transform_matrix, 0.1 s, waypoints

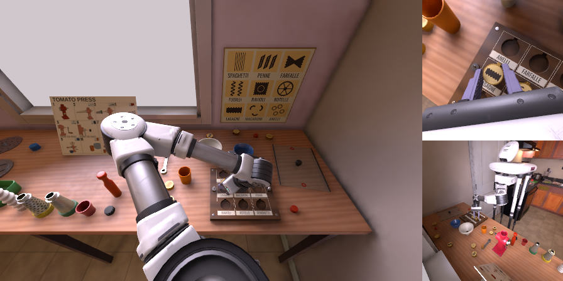R 585 -57 63, 38 36 -85, 67 -74 -1, 38. Base. Head 0 43. Camera 253 0 609, 73 0 -68, 0 -100 0
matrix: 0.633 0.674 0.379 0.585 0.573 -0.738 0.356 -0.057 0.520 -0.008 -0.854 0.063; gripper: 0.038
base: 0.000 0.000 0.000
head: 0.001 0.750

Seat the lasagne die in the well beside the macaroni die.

matrix: 0.637 0.670 0.382 0.583 0.568 -0.743 0.354 -0.057 0.521 -0.008 -0.854 0.053; gripper: 0.028
head: -0.001 0.749
